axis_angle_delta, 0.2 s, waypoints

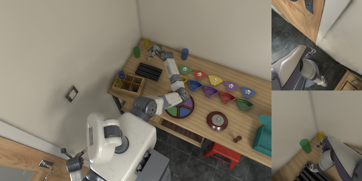R 372 -732 141, 65 30 -70, 42 -91 0, 45, tips 15 6 125, 15 88 126, 6 44 74, -10 40 66, -21 39 59. L 355 129 96, 12 -71 -70, -34 -69 64, 96, tips 15 12 123, 21 -106 124, 4 -106 125, -13 -107 122, -28 -104 102. Base. Camera -182 72 1430, 32 -33 -89, -84 -53 -10

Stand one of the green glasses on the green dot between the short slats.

right position: -4.1 -9.1 -0.3; rotation: -0.02 0.02 -1.00 12.7; gripper: 4.6; thumb: 0.0 -0.1 0.0; index: 0.0 0.0 0.0; middle: 0.0 0.0 -0.1; ring: 0.0 0.0 0.0; little: 0.0 0.0 0.0
left position: 0.0 0.1 0.0; rotation: 0.82 -0.54 -0.18 0.2
base: 0.0 0.0 0.0
